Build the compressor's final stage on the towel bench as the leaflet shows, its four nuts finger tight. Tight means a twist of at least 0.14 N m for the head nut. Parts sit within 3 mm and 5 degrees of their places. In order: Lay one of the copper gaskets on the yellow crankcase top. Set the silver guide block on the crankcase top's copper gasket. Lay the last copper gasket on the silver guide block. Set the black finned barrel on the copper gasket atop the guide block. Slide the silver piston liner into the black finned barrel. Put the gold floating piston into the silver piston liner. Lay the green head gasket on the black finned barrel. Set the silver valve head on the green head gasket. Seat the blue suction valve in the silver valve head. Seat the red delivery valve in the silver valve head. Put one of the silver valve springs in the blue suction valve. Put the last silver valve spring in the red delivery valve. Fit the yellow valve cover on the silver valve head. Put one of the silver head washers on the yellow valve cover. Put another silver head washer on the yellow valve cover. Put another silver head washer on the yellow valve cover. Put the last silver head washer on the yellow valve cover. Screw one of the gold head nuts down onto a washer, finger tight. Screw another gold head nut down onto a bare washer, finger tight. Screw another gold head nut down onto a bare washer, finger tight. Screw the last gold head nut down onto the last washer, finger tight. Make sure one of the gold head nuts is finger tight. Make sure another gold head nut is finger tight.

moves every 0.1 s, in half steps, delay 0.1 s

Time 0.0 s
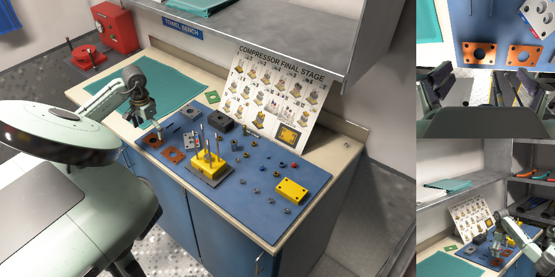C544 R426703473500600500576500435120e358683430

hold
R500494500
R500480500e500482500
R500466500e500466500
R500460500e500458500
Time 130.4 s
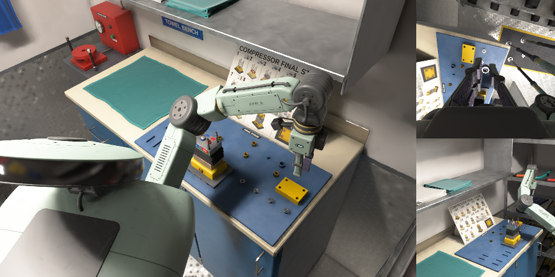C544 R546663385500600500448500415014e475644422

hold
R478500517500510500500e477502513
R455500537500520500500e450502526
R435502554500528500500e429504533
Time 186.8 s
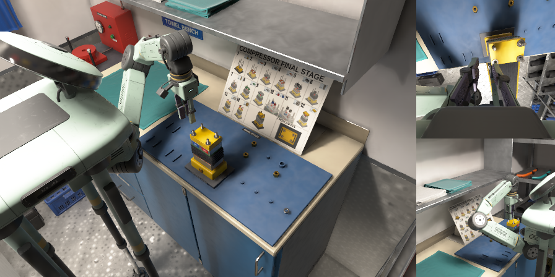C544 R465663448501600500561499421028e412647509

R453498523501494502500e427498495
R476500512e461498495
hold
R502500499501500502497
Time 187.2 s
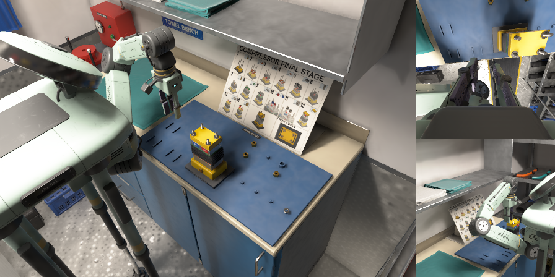C544 R457663453501600500564500423033e402646508

hold
hold
hold
B500499499
B499496497
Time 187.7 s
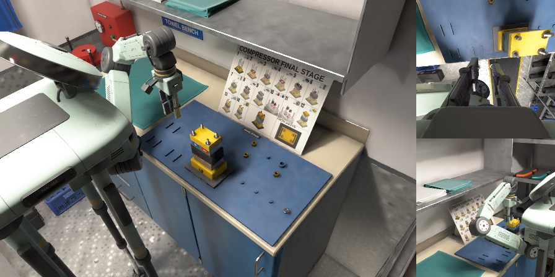C544 R457663452500600500564500423030e402646508

R500500500 B498492494
B497487490
B496482486
B495479483
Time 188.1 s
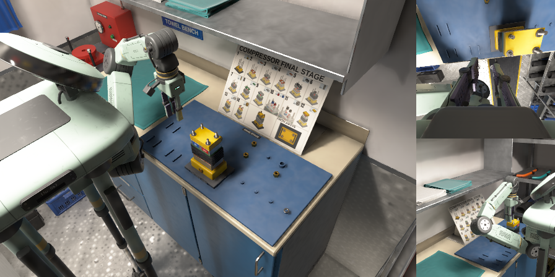C544 R461663447500600500562500422030e409646503

B495475481
B494472478
B493469475
B492466473
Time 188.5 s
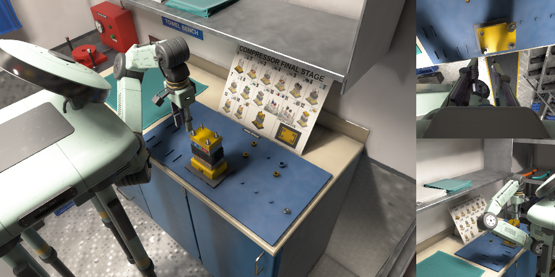C544 R471663431500600500557500418030e423646490

B491463471
B490461469
B490460468
B490458467
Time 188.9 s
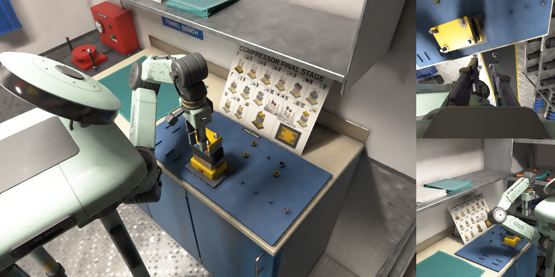C544 R483663408500600500549500413030e441646469

B490458467
B489457465
B490458466
B490457466
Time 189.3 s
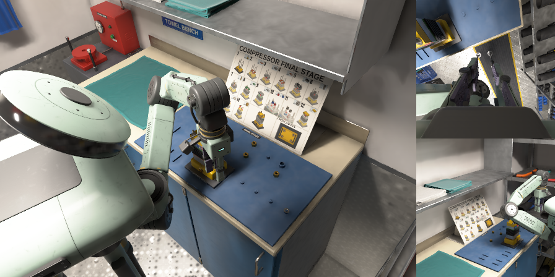C544 R494663379500600500540500408030e459646445

B490458467
B490460468
B490461469
B491464471
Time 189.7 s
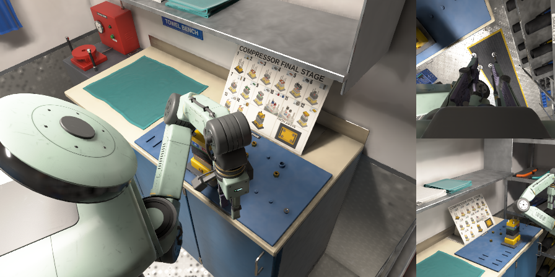C544 R502663351500600500530500405030e473646421

B492467473
B493470476
B494472478
B495476482
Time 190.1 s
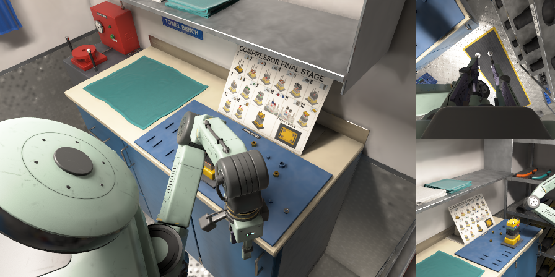C544 R506663328500600500523500403030e483646401

B495479484
B496484487
B497488490
B499492494
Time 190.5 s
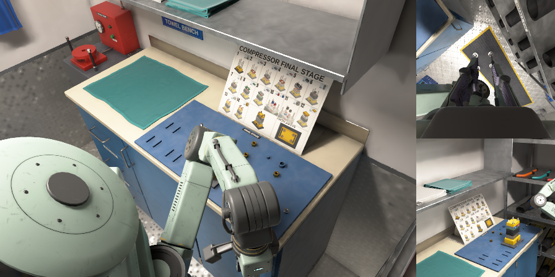C544 R507663315500600501518501402030e487646390

hold
hold
hold
hold
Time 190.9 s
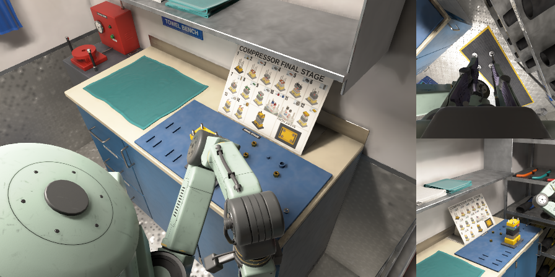C544 R508663313500600500518500402030e488646389

hold
hold
hold
R510514524500496500500e478512515
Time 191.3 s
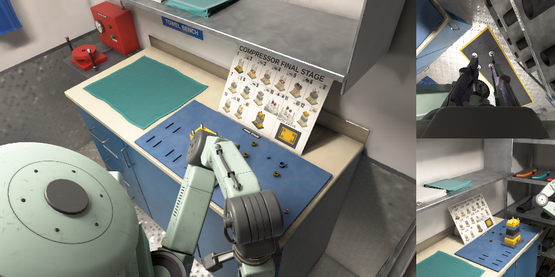C544 R508663313500600500518500402030e488646389

R522528552500492500500e458526532
R530538570500490500500e447536538
R536544581500490500500e440540537
R539546584500488500500e437540534
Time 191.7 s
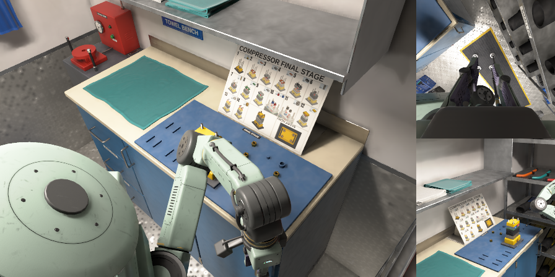C544 R514671327499600500524500403030e477654396

R539546586500488500500e424520524
R538548587502488499500e409500512
R538546587501486497500e413490502
R537544585501488497500e443506505
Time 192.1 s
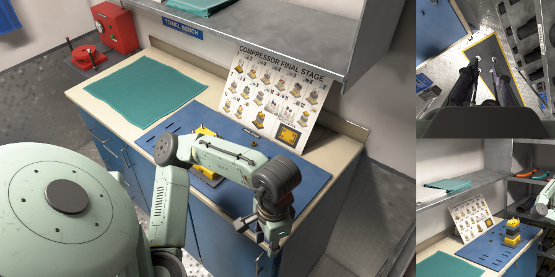C544 R522681346499600499534500406030e459656400

R539546586501488497500e459508504
R539548584501488497500e466502500
R537546585502488499500e480512504
R539544584502488499500e497526509
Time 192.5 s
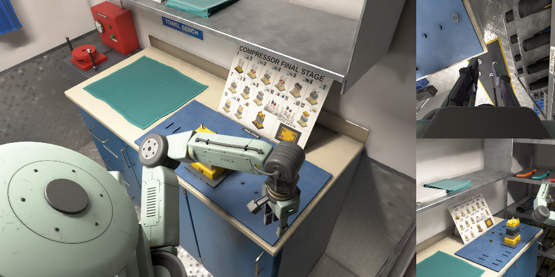C544 R531691365499600499542500409030e453658401

R540546588501486497500e503528510
R539546584503488497500
R536546581504488499500
R531538566502490499500
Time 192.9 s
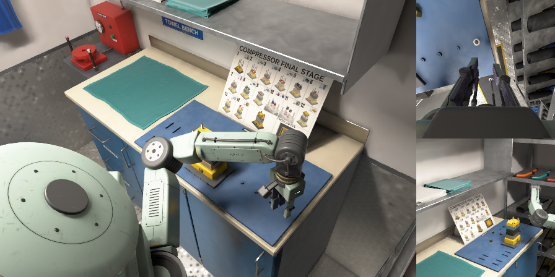C544 R539702383499600500550500413030e454665403

R523526547502492499500
R512512526
hold
R502500499
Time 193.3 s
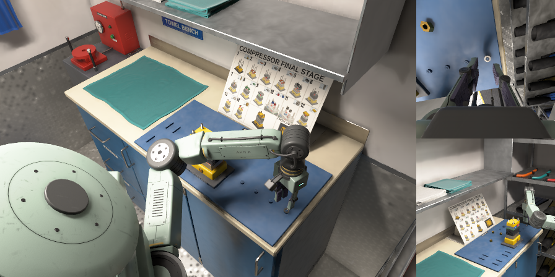C544 R542705390499600500553500415030e456667404

hold
hold
hold
hold
R506528498499502498500
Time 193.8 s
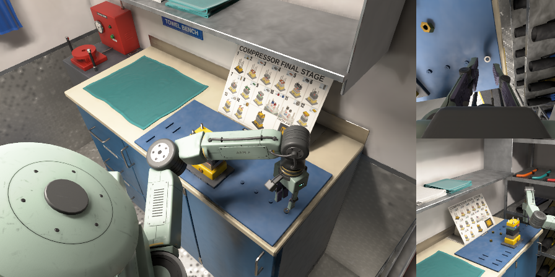C544 R542705390500600500553501415030e456667404

R510554497e500524506
R508556498500502500500e497520505
R502540499500502500500
R498520501
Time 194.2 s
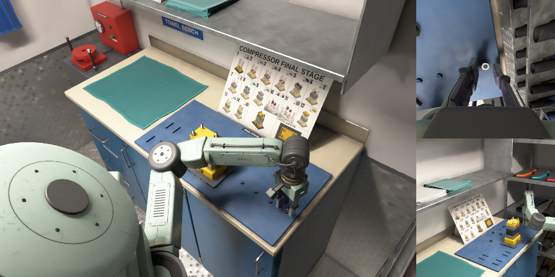C544 R543716389500600500552500414030e456672405

R500506500
hold
hold
R500500500500500500479
hold
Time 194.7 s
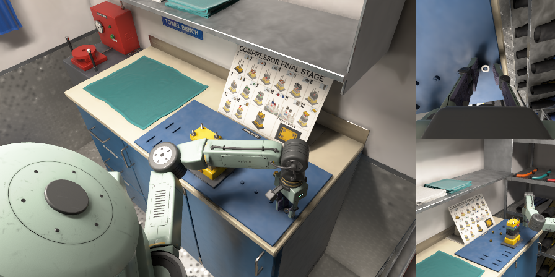C544 R543717389500600500552500414030e456673405

hold
hold
hold
hold
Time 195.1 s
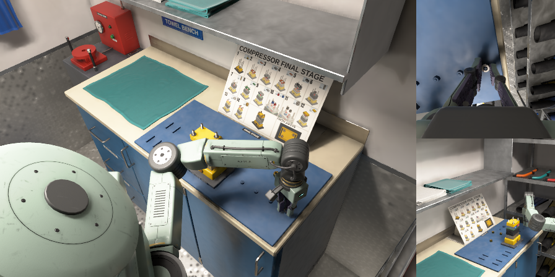C544 R543717389500600500552500414016e456673405

hold
hold
R498474494
R493448485500502500500
R483438459500508500500
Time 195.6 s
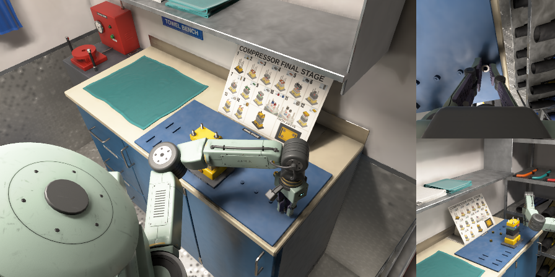C544 R543713389500600500552500414016e456670404

R475438432500512500500e497464490
R471438419500514500500e498460488
R469440413498516501500e502462487
R467444414499516503500
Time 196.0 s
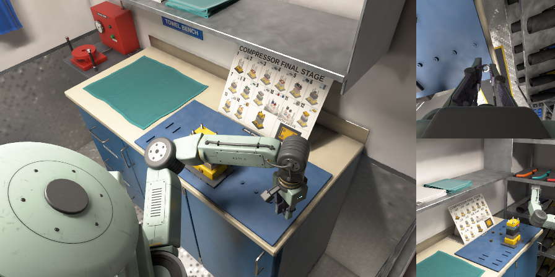C544 R537699374501600501543500410016e455662402

R466442412499516503500
R468444410498516501500
R468444410498518501500e517458482
R468444410499518503500e519454479
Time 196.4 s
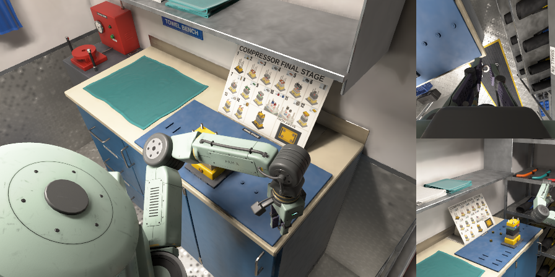C544 R530687354501600501532500405016e458654399

R466444410499516503500e524454476
R468446410498516501500e542470481
R468446411496516501500e555480483
R469446413499516503500e550468474
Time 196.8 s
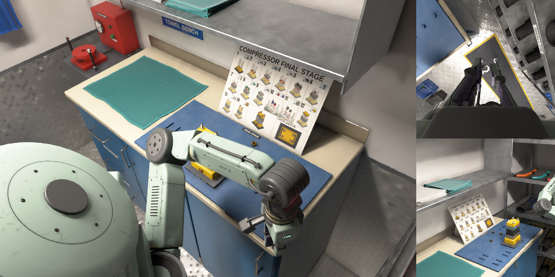C544 R523674335501600501520501402016e466646394

R469446413499516503500e542456466
R473454427498512501500e552472471
R481468447498508501500e549490483
R492486473498506501500
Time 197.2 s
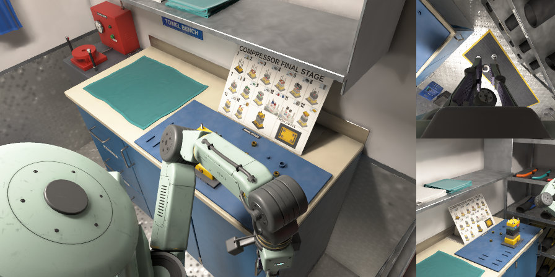C544 R517664318501600501510501400016e476640388

hold
hold
hold
hold
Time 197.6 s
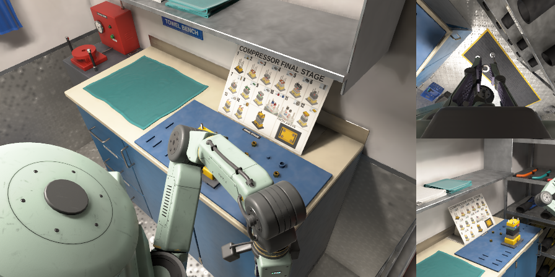C544 R516663316500600500508500400016e477639388

B501503502
B502507506
B503512511
B504517516
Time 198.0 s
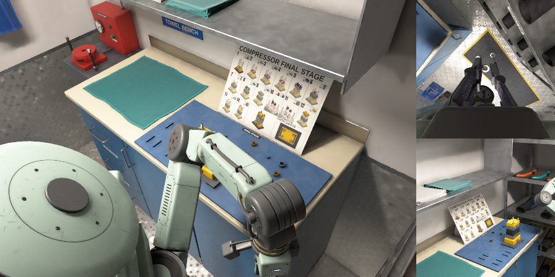C544 R516663319500600500509500400016e475639392

B506521519
B507525523
B508529527
B509533530
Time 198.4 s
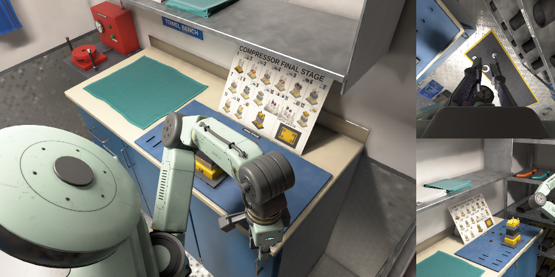C544 R514663336500600500515500401016e468639408

B509536532
B509539535
B510540537
B511541538
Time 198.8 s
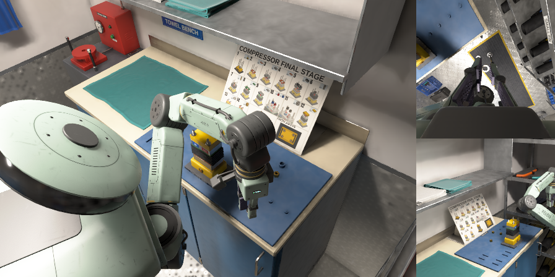C544 R509663364500600500525500403016e456639431

B511543539
B511544540
R498498501 B510543539
B510542539
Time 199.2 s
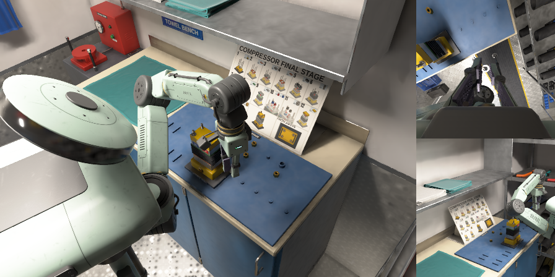C544 R499663396500600500537500407016e438639456

B510540537
B510537534
B509535532
B509533530
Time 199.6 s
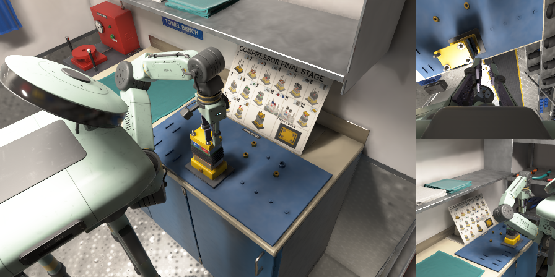C544 R487663424501600500547500412016e420639477

B508529527
B507526524
B506522520
B504517515
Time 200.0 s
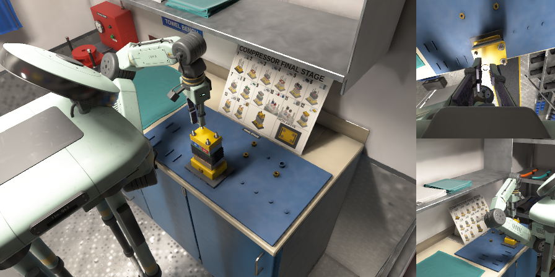C544 R477663443501600500554500416016e407639490

B503511511
B502507507
hold
hold
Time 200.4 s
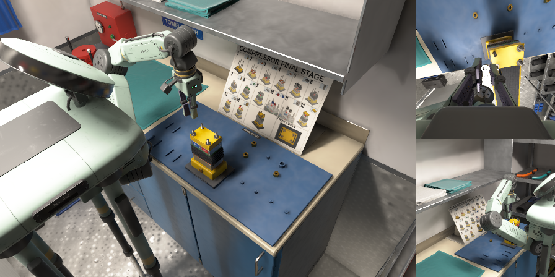C544 R472663450501600500556500417016e402639493

hold
hold
hold
R524508497500504500500e528502508
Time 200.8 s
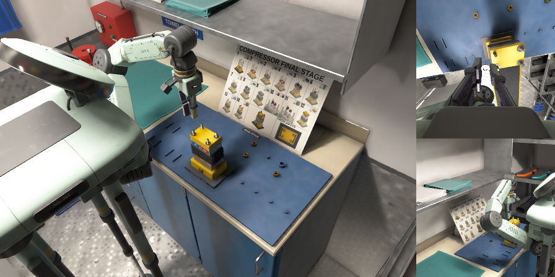C544 R472663450500600500556500417016e402639493

R546514494500508500500e563512520
R552516492500508500500e566510517
R544512493500506500500
R522506495499504498500
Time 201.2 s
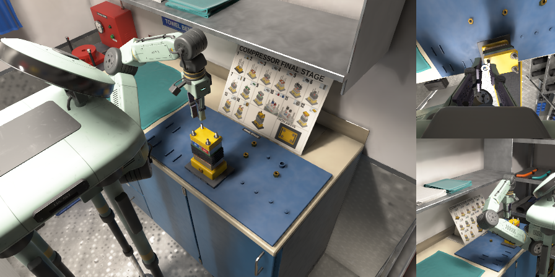C544 R481665449500600500552500415016e415640496

R506502498
hold
hold
hold
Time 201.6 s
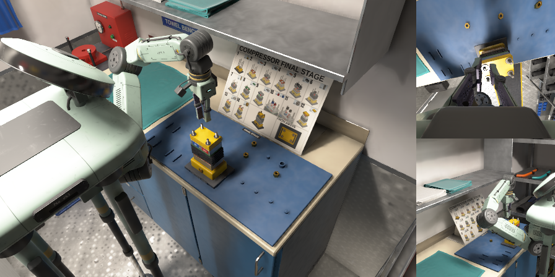C544 R483666448501600500551499414016e415641496

hold
hold
R488508495
R477514493
R481516493
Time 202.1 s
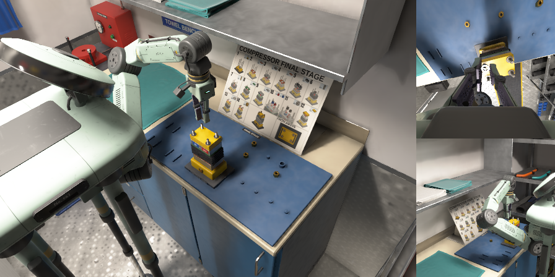C544 R480667448501600500551500414016e413642497

R492516496501500502500
R497514499
R499512498
R500510500
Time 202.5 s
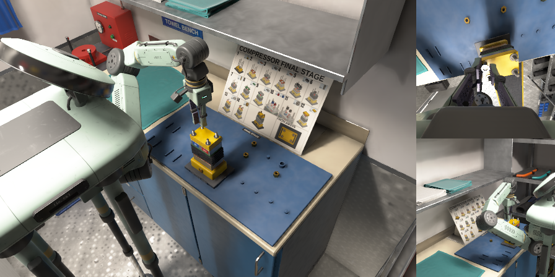C544 R479670447500600500551500414016e412643497

R500510500
hold
hold
hold
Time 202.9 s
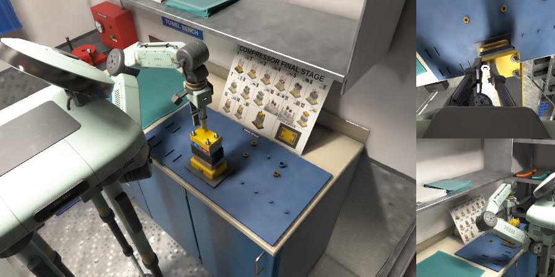C544 R479672447500600500551500414016e412643498

R500508500
R500514500
R501514502
R500512500
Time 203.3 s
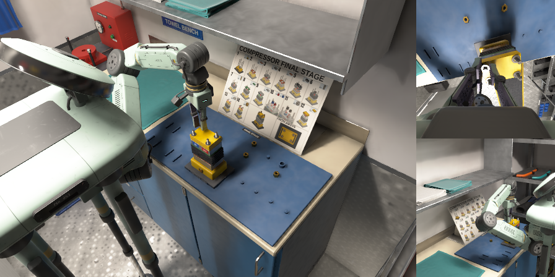C544 R479674447500600500551500414016e412644498

hold
R500502500500500500515
R500500500500500500507
hold
hold
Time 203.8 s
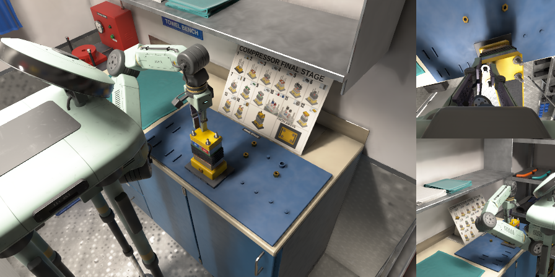C544 R479675447500600500551500414016e412645498

hold
hold
hold
hold
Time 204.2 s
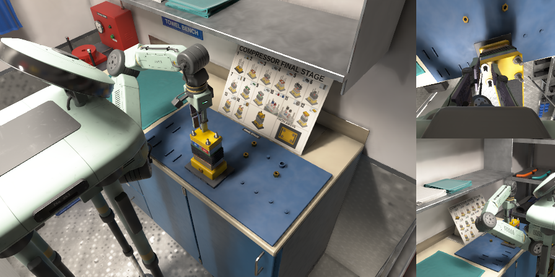C544 R479675447500600500551500414023e412645498

R500476500
R503456503500498500500
R512466513500492500500
R525488526500484500500
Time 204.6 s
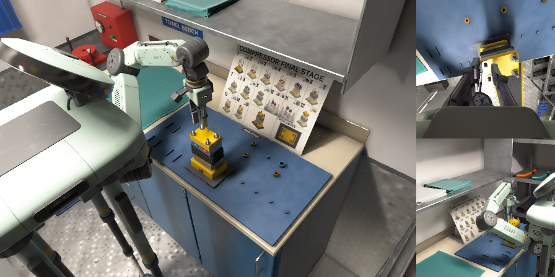C544 R480668448500600500553500415023e413642497

R538516534500474500500e518510509
R547540536500466500506e524520516
R551556528502464499500e523520514
R550562518501464497504e533528517
